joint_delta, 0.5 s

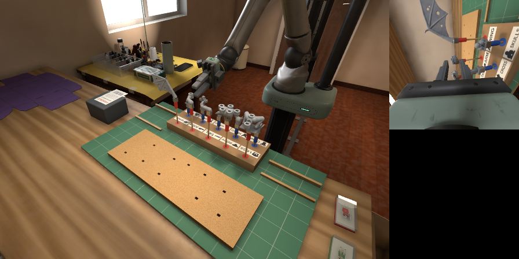R joints 38 21 7 129 -38 -48 -75, 582 -215 167, 96 -5 -27, -27 -1 -96, 27. Torso joints 448. Base. Camera 1122 138 491, -66 -44 -61, -56 83 0

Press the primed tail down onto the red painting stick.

R427440489456552724443500 B500500500
